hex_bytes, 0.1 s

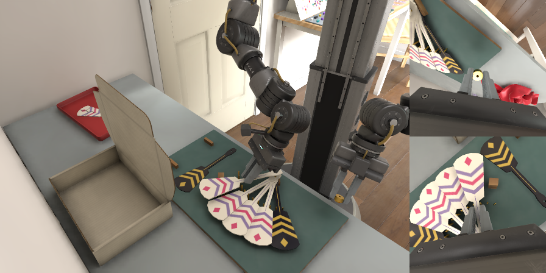R 87 642 584, -48 87 -12, -25 0 97, 11. L 297 604 477, -34 88 -32, 87 16 -47, 20. Base. Camera 705, -3 64 77, 100 5 0

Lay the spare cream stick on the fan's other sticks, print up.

7F97FF80C800800800FFF800800800800800800FF3800800800
